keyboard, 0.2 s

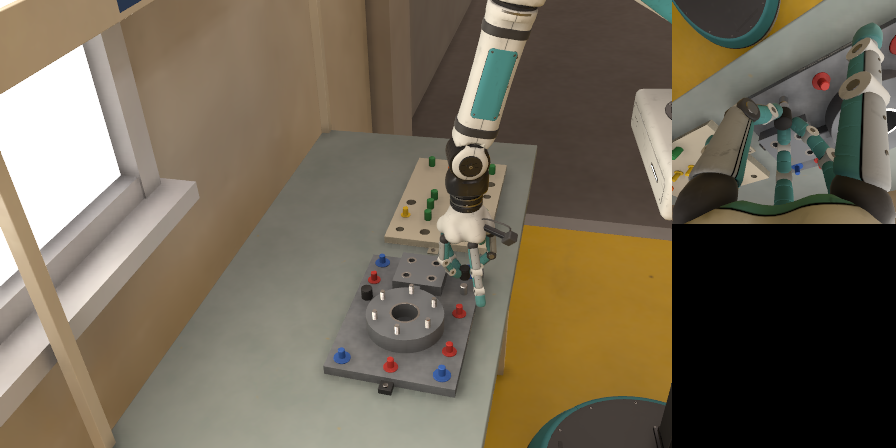R 183 861 1082, 0 100 0, -98 0 18, 17, tips 0 -17 147, 101 -32 139, 9 13 147, -10 13 146, -95 -31 143. Base. Camera 942, -5 56 83, 100 8 0

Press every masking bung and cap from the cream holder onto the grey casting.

> f1 s1 x15
